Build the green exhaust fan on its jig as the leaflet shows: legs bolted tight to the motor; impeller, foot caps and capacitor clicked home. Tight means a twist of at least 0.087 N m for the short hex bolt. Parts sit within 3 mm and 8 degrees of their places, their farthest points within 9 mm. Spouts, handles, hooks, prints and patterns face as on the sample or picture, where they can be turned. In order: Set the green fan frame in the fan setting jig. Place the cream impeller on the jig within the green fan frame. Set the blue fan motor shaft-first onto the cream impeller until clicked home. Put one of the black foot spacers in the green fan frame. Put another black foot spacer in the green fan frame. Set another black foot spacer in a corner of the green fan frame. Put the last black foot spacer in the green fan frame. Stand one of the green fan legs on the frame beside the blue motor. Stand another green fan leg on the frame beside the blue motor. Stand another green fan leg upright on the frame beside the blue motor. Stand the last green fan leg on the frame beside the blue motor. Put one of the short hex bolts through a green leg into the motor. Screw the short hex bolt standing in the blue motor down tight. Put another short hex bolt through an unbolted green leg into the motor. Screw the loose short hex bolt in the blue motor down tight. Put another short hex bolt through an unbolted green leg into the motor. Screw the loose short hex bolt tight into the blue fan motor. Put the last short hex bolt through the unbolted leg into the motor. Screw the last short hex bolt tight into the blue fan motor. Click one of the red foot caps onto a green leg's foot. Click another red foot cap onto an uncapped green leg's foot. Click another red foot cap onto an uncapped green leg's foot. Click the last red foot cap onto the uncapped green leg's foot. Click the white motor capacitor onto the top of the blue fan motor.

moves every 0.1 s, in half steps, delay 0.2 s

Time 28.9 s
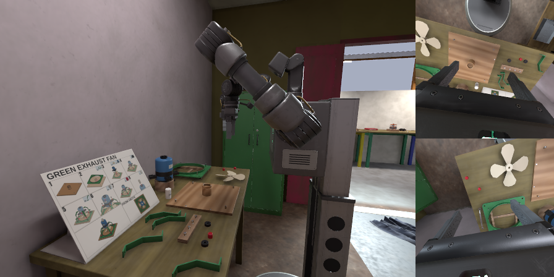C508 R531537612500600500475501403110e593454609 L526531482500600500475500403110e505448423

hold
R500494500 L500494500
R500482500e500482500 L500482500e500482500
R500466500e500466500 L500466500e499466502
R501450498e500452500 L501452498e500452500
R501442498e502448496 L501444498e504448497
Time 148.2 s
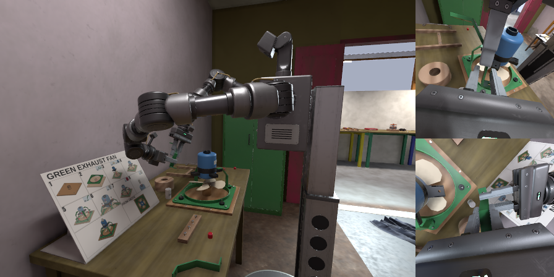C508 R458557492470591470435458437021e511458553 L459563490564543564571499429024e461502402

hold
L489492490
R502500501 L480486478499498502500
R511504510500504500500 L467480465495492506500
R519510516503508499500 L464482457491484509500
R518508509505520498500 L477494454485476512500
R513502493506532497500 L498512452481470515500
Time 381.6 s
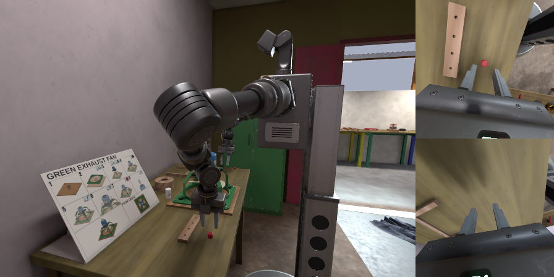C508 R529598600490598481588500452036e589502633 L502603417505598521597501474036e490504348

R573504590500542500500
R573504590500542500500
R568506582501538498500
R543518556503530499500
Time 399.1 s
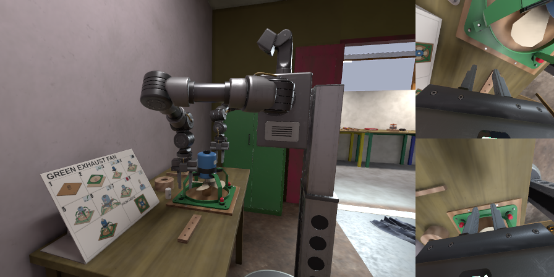C508 R517583557499600493597499476027e538489613 L474587466500600500600500496035e459486416

B548500500
L495504502 B544500500
B531500500
B514500500
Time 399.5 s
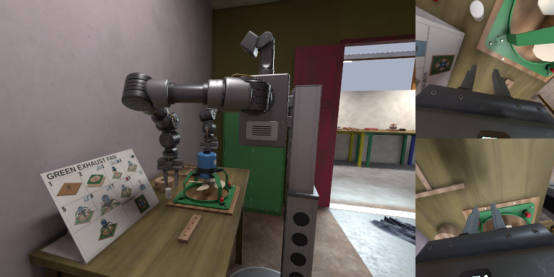C508 R498583564499600493597499476027e522489619 L455588473501600500600499496035e443486422

hold
hold
hold
hold
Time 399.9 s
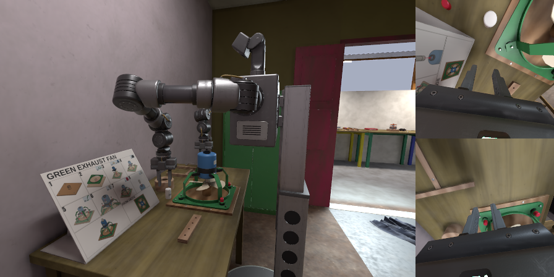C508 R493583566500600493597499476027e514489621 L450588475501600500600499496035e436487424

hold
hold
hold
hold
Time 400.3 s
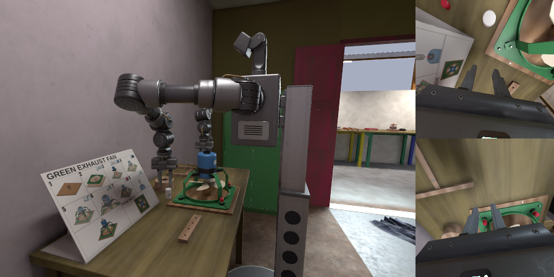C508 R493583566499600493597499476027e514489621 L450588474501600500600499496035e436487424

hold
hold
L486496518496504500500
L474488536493508501500
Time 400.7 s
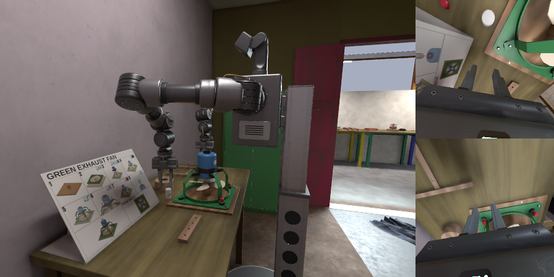C508 R494583565499600493597499476027e514489621 L451588474500600500600500496035e436487424

L459478558490514502500
L448476570486516502500
L441482580485518503500
L440492581485520503500
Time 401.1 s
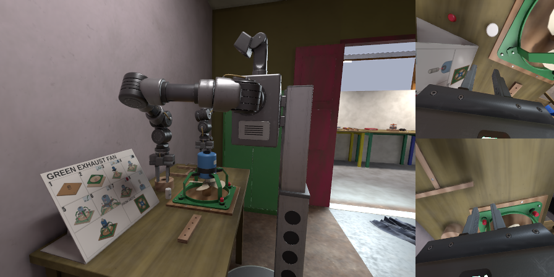C508 R494583565499600493597499476027e514489621 L446586480500600496600500491035e436484432

L439504579485520503500
L441516580485520503500
L441530575484520505500
L445542566485520508500
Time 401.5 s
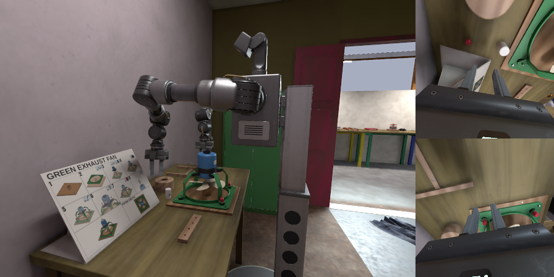C508 R494583565499600493597499476027e514489621 L433584498497599484597499476035e441483455

L453564539485520508500
L464580508486520509500e543588561
L477574488490516506500e525578531
L487554482493510505500e513556509
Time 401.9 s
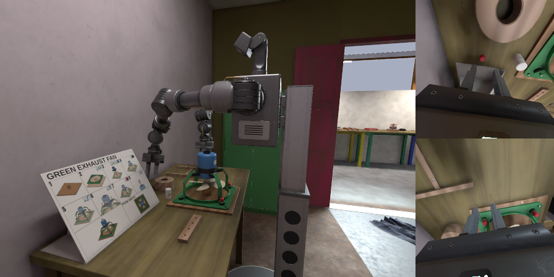C508 R494583566499600493597499476027e514489621 L423594509491596474593499464035e452493478

L493526487496506503500
hold
hold
hold
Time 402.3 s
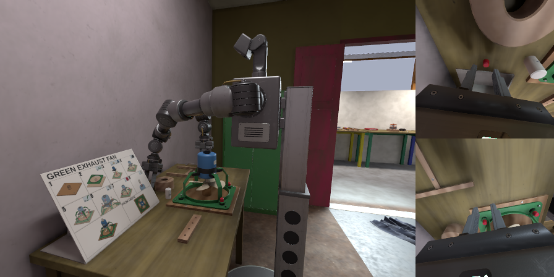C508 R494583565499600493597499476027e515490621 L420603507487595471590499457035e456505482

hold
L499514493
L501528485501500503500
L499544479e494538486
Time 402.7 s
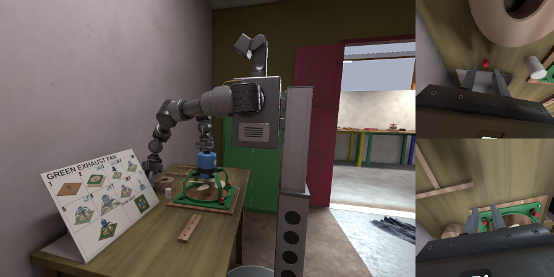C508 R494583565499600493597499476027e515490621 L420603507487595471590499457035e456505482

L495546479e499546488
L497540485
L497522494
L499508497500500500500
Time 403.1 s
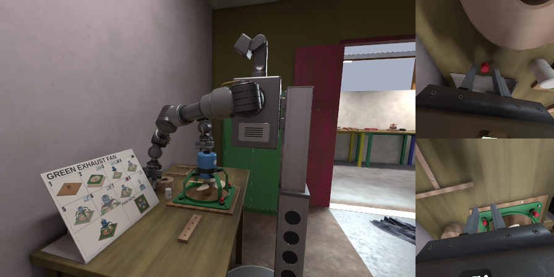C508 R494583565499600493597499476027e515490621 L420610503486595471590500457035e456511480

L500502500
hold
L500500500500500500464
hold
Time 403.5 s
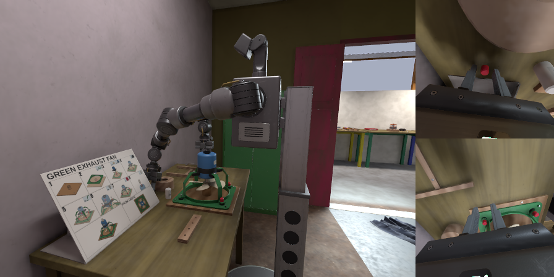C508 R494583565499600493597499476027e515490621 L419613503486595471591500458035e456514480

hold
hold
hold
hold
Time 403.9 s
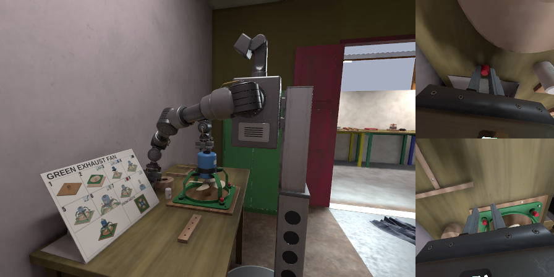C508 R494583565499600493597499476027e515490621 L419613503486595471591500458017e456514480

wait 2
L500482500500498500500
L501466498500494500500
L501454498500482500500
L505456498500468500500
L511458497500460500500
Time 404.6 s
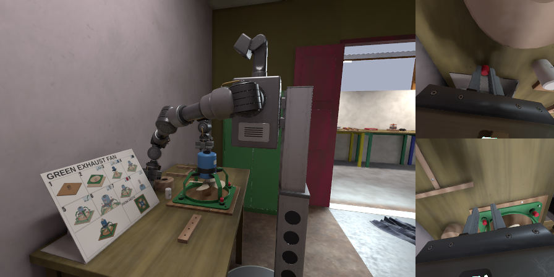C508 R494583565499600493597499476027e515490621 L419610503486595471591501459017e455511479

L516462495500458500500
L522466491500458500500
L528470490501458498500e485474485
L532472487501458498500e481464484
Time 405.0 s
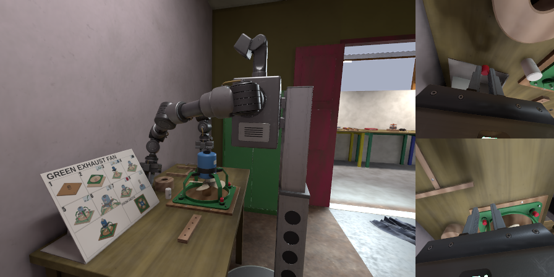C508 R494583565499600493597499476027e515490621 L421603502492595469598501479017e454507479

L532470487500458500500e482458479
L533470488500458500500e482458479
L533472488498458499500e486462479
L531470489501458498500e483458476
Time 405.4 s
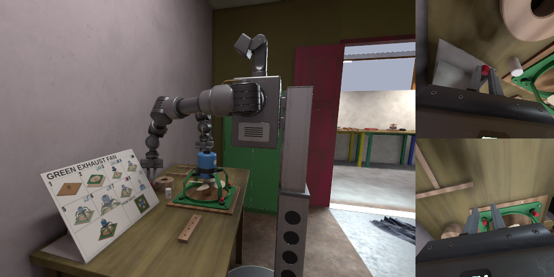C508 R494583565499600493597499476027e515490621 L426597500502595468600501508017e451501475

L532472490501458498500e482466470
L531470489500458500500e483464468
L532478490500458500500e482474466
L530476491500458500500e481474463
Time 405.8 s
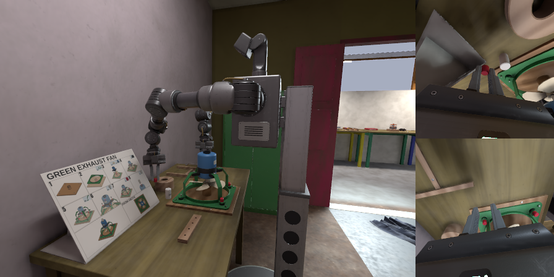C508 R494583565499600493597499476027e514489621 L433590498512595471592501539017e447492470

L532482490501458498500e485482460
L532484490501458498500e482486457
L532488490500458500500
L531494492500458500500
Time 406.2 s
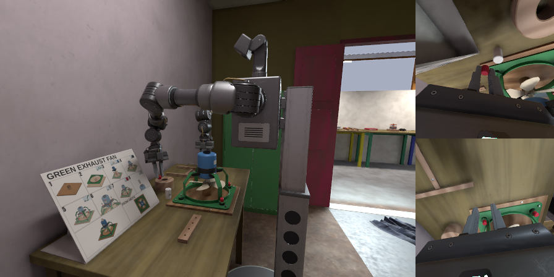C508 R494583565499600493597499476027e515490621 L439586496519595475579501561017e444488463

L532498490501458498500
L532500490501458498500
L532504490500458500500
L532510490500458500500
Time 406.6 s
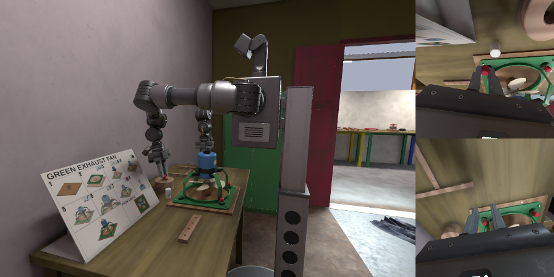C508 R494583565499600493597499476027e515490621 L446584494526595482555500583017e440488454

L531512492501458498500
L533516492501458498500
L531518492500458500500
L532522490500458500500
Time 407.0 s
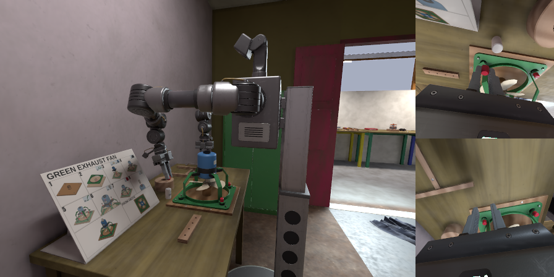C508 R494583565499600493597499476027e515490621 L452586492530595491529500596017e438493443

L532524490500458500500
L532524490501458498500
L532524490501460498500
L531522492501458498500e501530462
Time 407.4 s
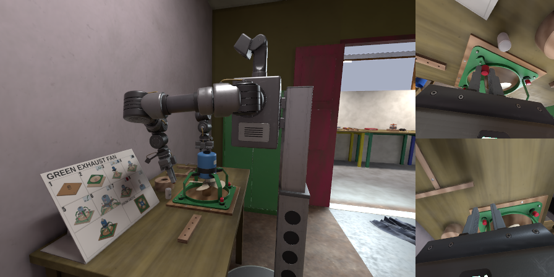C508 R494583565499600493597499476027e515490621 L459590490531595500500500600017e437500434

L530524491500458500500
L524528492500458500500
L518530496500460500500e510546464
L508530497500470500500
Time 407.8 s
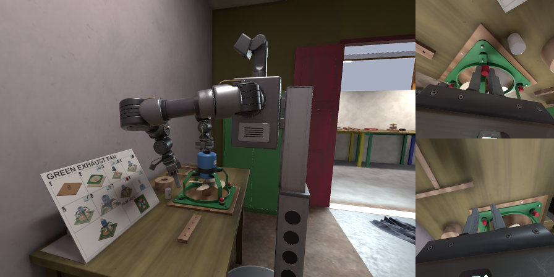C508 R494583565499600493597499476027e515490621 L464594489531595508475500597017e437506426

L503524499500482500500
L500514500500492500500
L499506502500496500500
hold
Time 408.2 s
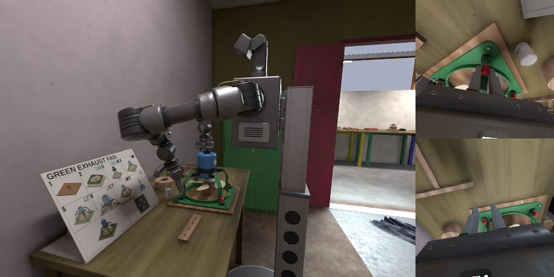C508 R494583565499600493597499476027e515490621 L467600488528595516452500587017e439514420

hold
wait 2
L504500500
L504502500
L504508500
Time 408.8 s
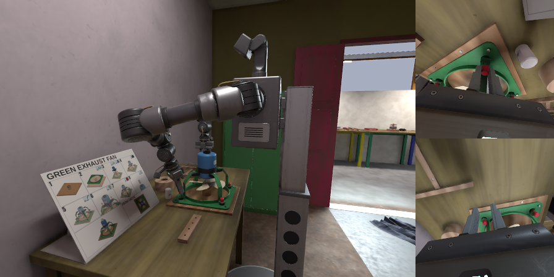C508 R494583565499600493597499476027e515490621 L467601488528595516450500587017e439514420

L501512498
L500512500
L498512499
L500514500
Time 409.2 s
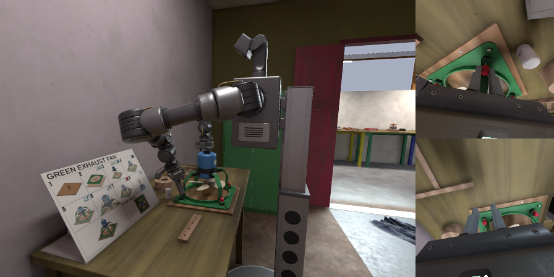C508 R494583565499600493597499476027e515490621 L468603488528595516450500587017e439515420

L500512500
L500512500
L501512498
L501518498
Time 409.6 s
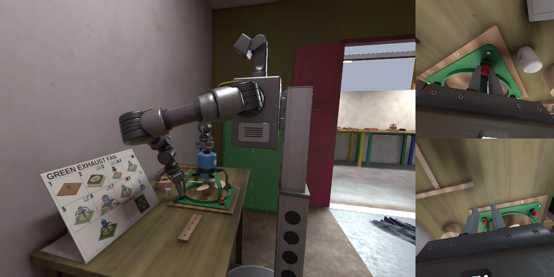C508 R494583565499600493597499476027e515490621 L467605488528595516450500587017e439517421

L501522498
L500526500
L500532500
L501536498
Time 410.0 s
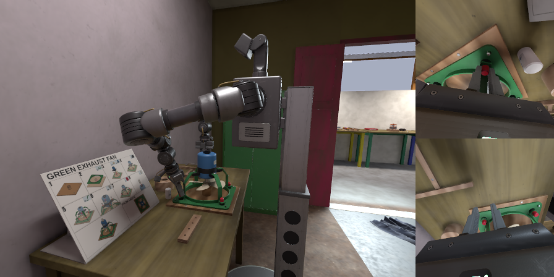C508 R494583565499600493597500476027e515490621 L467605488528595517450499587017e440517420

L497502501500500500500
hold
hold
hold
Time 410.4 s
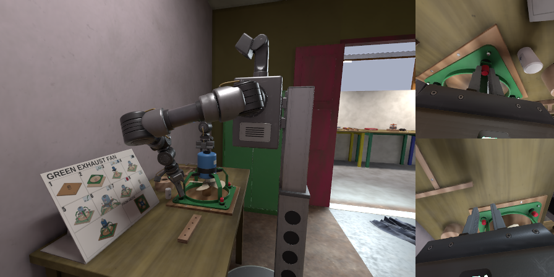C508 R494583565499600493597500476027e515490621 L467605488528594517450499587017e440517420

hold
hold
L500502500499500502510
hold
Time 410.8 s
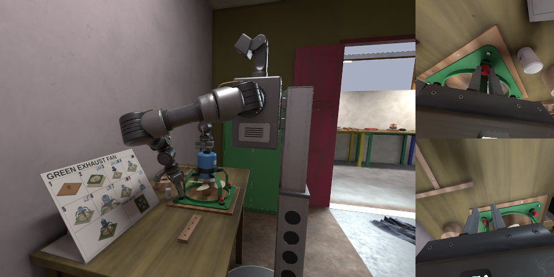C508 R494583565499600493597500476027e515490621 L467605488528594517450500587017e440517420

L503502499
hold
hold
hold
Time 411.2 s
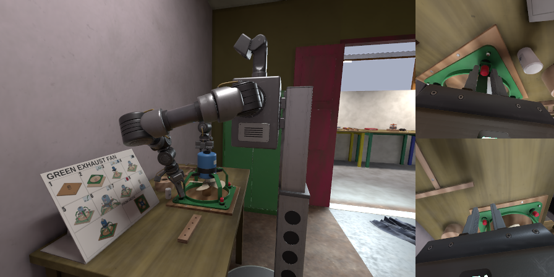C508 R494583565499600493597499476027e515490621 L467606488528595516450500587027e440517421

L495486497
L489468494500498500500
L482446491497488505500
L478436491493478510525
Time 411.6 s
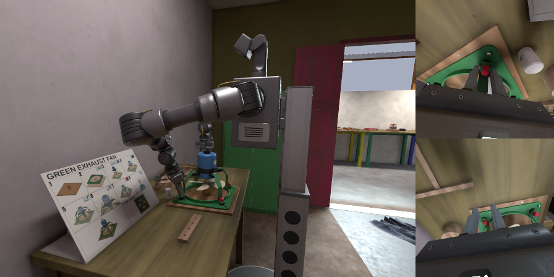C508 R494583565499600493597499476027e515490621 L467605488528595516450500587027e439517420

L474436493491470513500
L470444500489466512500
L467468516489466512500
L461488536486466513500e494472560
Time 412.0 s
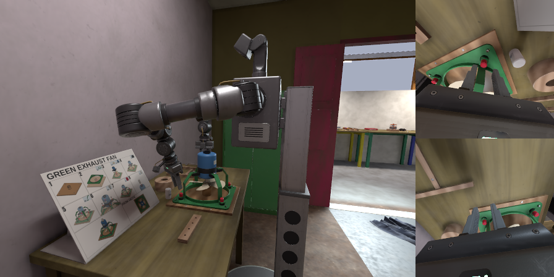C508 R494583565499600493597499476027e515490621 L463593486520597516439499579041e438509418

L459504549485466512500e496466586
L454508553486464511500e500470590
L458516550486464511500e506486584
L465522541486466511500e510492584
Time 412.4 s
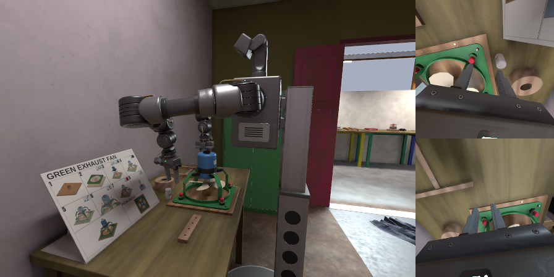C508 R494583565499600493597499476027e515490621 L457589490509599512424499565052e436502429

L478528525487472507500e511494566
L489528508491480504500e508502540
L498520499496490503500e504506518
hold
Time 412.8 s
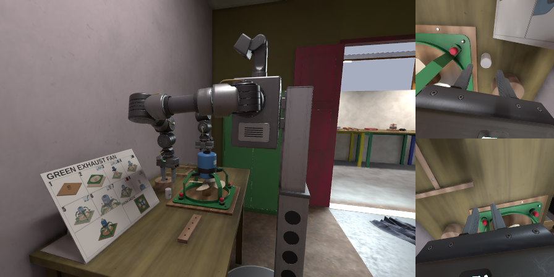C508 R494583565499600493597499476027e515490621 L449593500501600502410500543052e438500444

hold
hold
hold
L500516500
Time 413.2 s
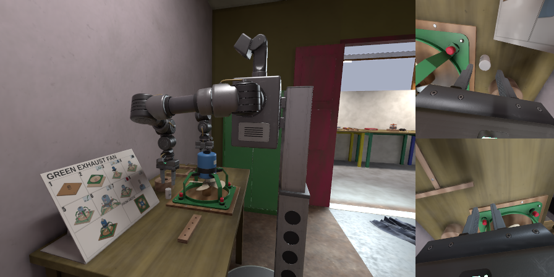C508 R494583565499600493597499476027e515490621 L448596500500600500408500539052e439500447

L499534497
L499552497
L499556497
L501544498500502500500
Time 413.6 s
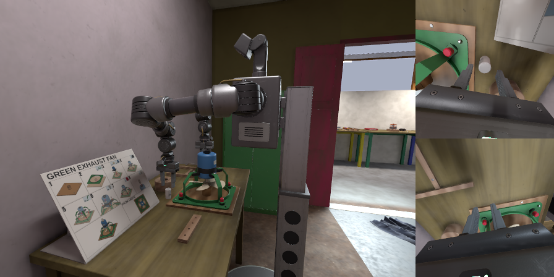C508 R494583565499600493597499476027e515490621 L448600500500600500408500539052e439503447

L500526500
hold
hold
hold
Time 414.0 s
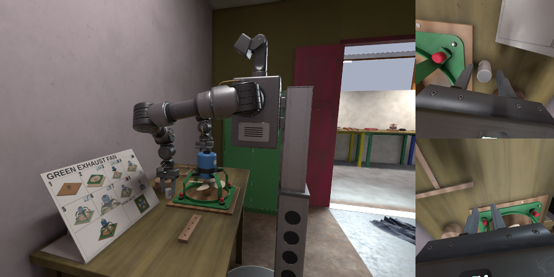C508 R494583565499600493597499476027e515490621 L448608500500600500408500540052e440509447

L500500500500500500460
L500500500500500500460
L500500500500500500460
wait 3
L501500498500500500460
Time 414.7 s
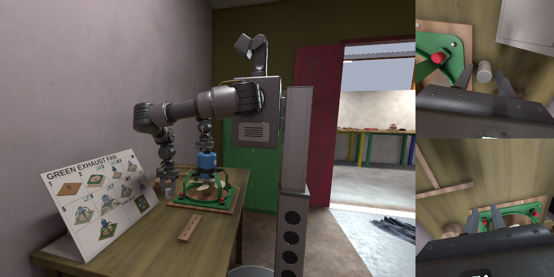C508 R494583565499600493597499476027e515490621 L448608500500600500408500540052e440509447

L501500498500500500465
hold
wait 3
L502484501
L502462501
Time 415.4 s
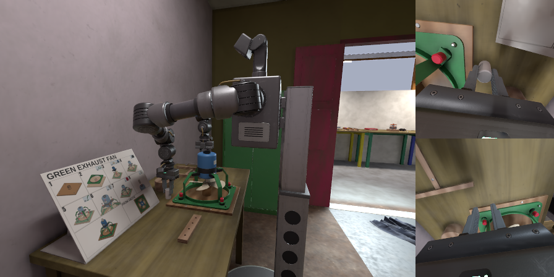C508 R494583565499600493597499476027e515490621 L448608500500600500408500540028e440509447

L499428502500504500500
L502402501500510500500e489426494
L508386502500514500500e491410495
L517386502498514499500e498396504
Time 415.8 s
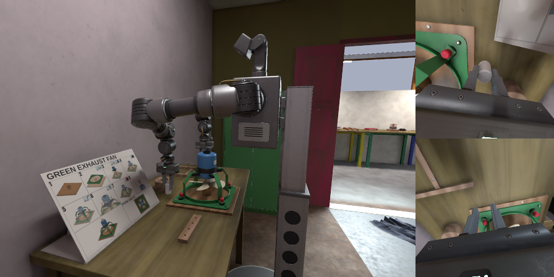C508 R494583565499600493597499476027e515490621 L448599500499600500409499541028e439505446

L531388505498514499500e508384515
L545394505498514499500e514384516
L555398506498514499500e516404513
L560400506500514500500e520416510
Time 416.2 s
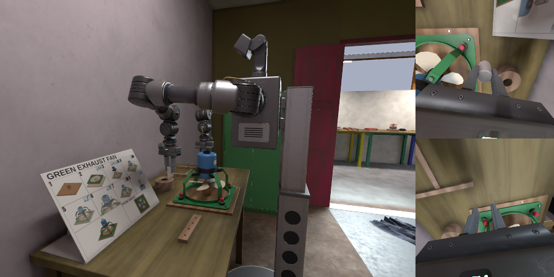C508 R494583565499600493597499476027e515490621 L452576500499600500413499550028e439484447

L560402506501512498500e524418510
L562404507501512498500e536402514
L570410509499514497500e540404519
L580420510498514499500
